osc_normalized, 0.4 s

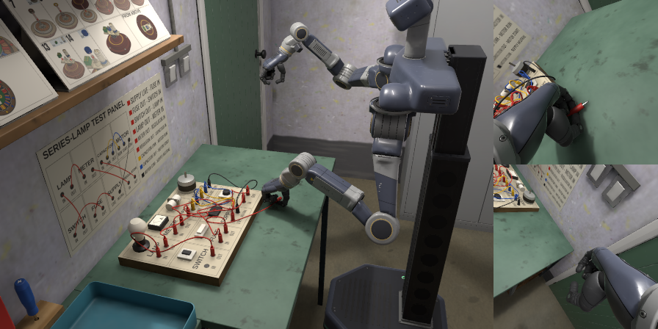R 554 -264 270, 1 0 -100, 90 43 1, 10, tips 17 29 106, 17 65 108, 6 44 74, -10 40 66, -22 39 59. L 429 201 -6, 0 0 -100, -92 39 0, 0, tips 18 -36 104, 19 -57 106, 6 -43 73, -10 -40 65, -21 -39 59. Base. Camera 122 1402 874, 28 -82 -50, -95 -30 -5

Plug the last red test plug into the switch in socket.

[0.000, 0.000, 0.000, 0.000, 0.000, 0.000, 0.79, 0.000, 0.000, 0.000, 0.000, 0.000, 0.000, 0.000, 0.000, 0.000, 0.000, 0.000, 0.000, 0.000, 0.000, 0.000, 0.004, 0.005, 0.028, 0.000, 0.000, 0.000, 1.00, 0.004, -0.044, -0.013, 0.004, 0.031, -0.013, 0.000, -0.001, -0.027, 0.000, 0.000, -0.015, -0.003, -0.002, -0.014, 0.000, 0.000, 0.000]
